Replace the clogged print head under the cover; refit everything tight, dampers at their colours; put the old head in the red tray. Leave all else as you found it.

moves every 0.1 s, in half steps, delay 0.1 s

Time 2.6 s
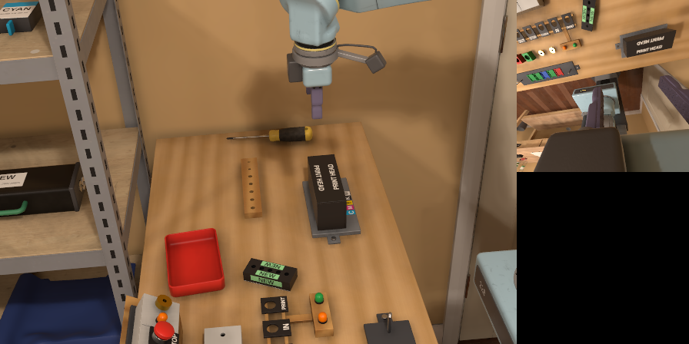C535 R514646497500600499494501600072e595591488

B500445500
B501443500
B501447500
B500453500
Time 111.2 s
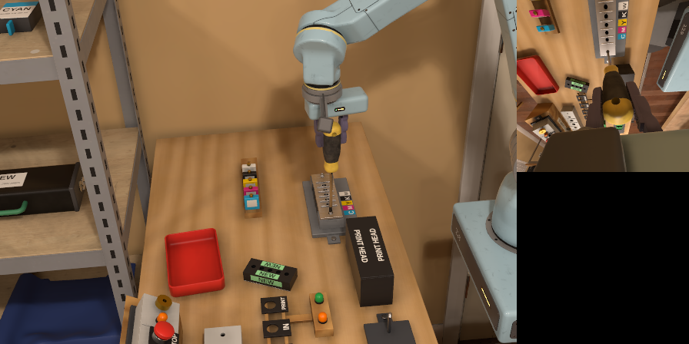C535 R519676516500600500592500538031e592591521

R507506492500394500500
R509506491500394500500
R510506493502394500500
R510506495500396500500
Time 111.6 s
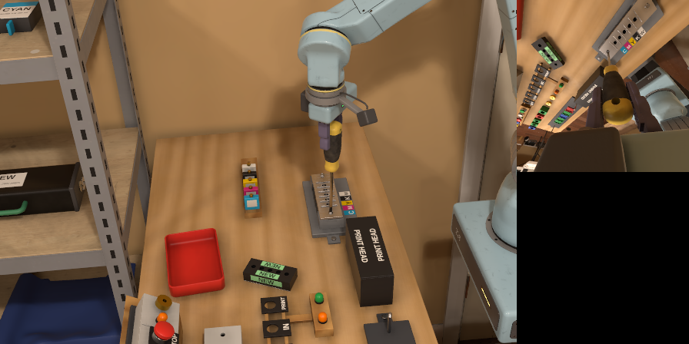C535 R520676514500600500538500592031e594591521

R510506499500400500500
R510506499500398500500
R510506501500400500500
R510506503500400500500
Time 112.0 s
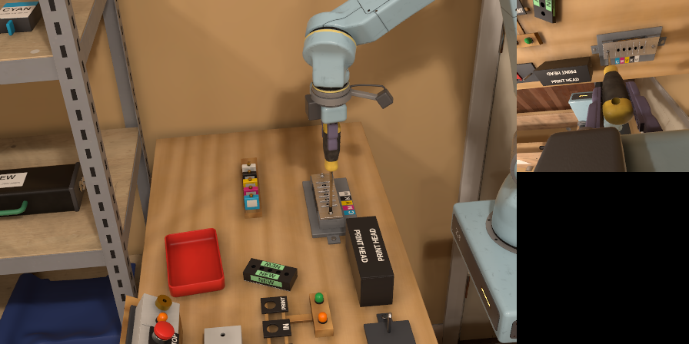C535 R523676514501600500465500594031e595591522

R508506505500402500500
R508506507500402500500
R507506510498404500500
R505506510498404502500
